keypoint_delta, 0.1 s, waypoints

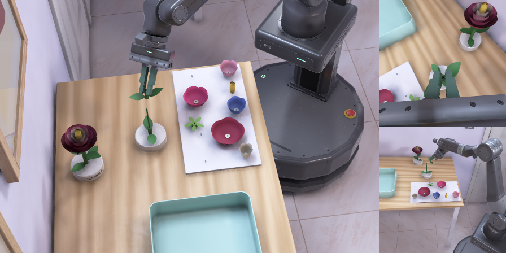R -172 1291 1132, -22 77 -59, -94 0 35, 9. Camera 1477, -3 79 61, 100 4 0

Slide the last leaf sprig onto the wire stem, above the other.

R501508469495500503504500499
